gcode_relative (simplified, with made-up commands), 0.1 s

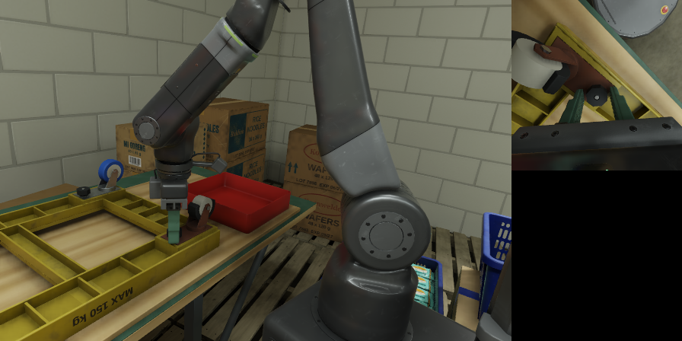R 409 146 77, 0 0 -100, -85 52 0, 40. Base. Camera -125 479 413, 66 -69 -30, -70 -71 8

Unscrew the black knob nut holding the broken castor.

G91 G1 X-0.3 Y-0.5 Z0.5 A0.0 B0.1 C-0.3 S0.0
